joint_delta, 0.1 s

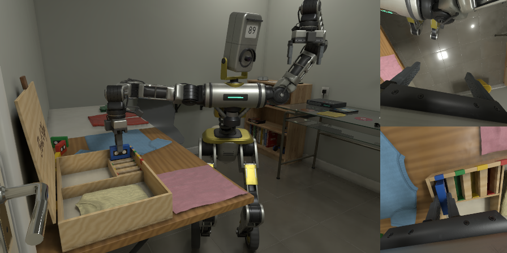R joints 120 77 -116 87 -84 94 -110, 415 -484 86, -1 0 -100, 88 48 -1, 16. L joints 13 142 34 97 -24 115 -145, 223 258 408, 0 0 -100, 0 100 0, 110. Torso joints 265. Base. Camera 1303 -195 423, -96 -2 -27, -2 100 1

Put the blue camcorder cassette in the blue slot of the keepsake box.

R498497501502501498504496
